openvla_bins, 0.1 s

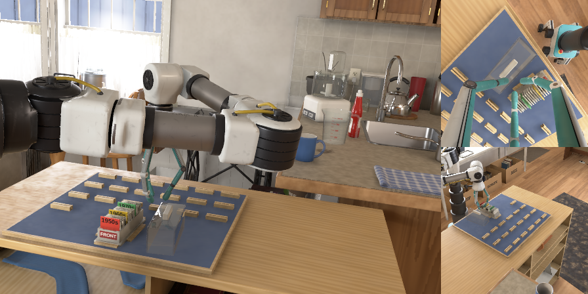R -161 121 1164, -8 96 27, -99 -5 -14, 30, tips 0 -22 199, 18 11 199, -19 11 199. Base. Camera 561, 8 -96 -27

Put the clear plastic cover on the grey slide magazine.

133 130 126 127 139 131 44 128 128 128 128 128 128 128 128 128 128 128 128
